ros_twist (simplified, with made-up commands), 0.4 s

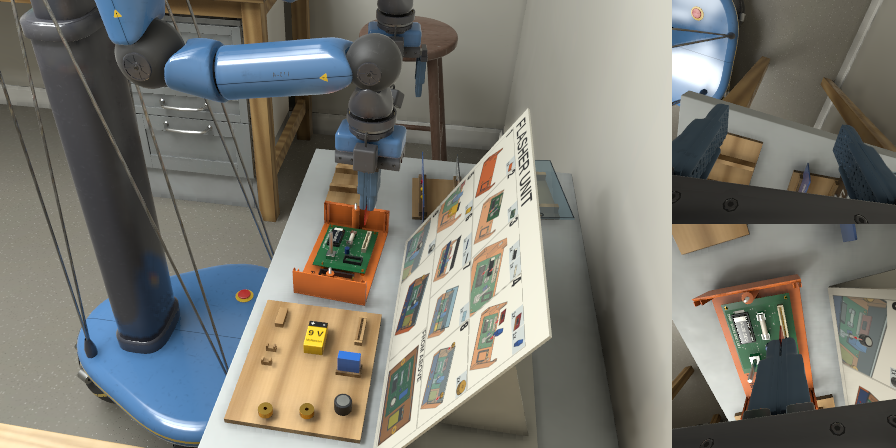R 448 -228 103, 0 0 -100, 100 -7 0, 0. L 443 118 119, 0 0 -100, 99 13 0, 94. Base. Camera 542 -1037 695, -14 77 -62, 98 18 0

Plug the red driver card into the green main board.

right_twist: {linear: {x: -0.001, y: 0.007, z: -0.049}, angular: {x: 0.02, y: 0.00, z: -0.02}}
right_gripper: {position: 0.000}
left_twist: {linear: {x: 0.000, y: 0.000, z: 0.000}, angular: {x: 0.00, y: 0.00, z: 0.00}}
left_gripper: {position: 0.094}
cmd_vel: {linear: {x: 0.000, y: 0.000}, angular: {z: 0.000}}
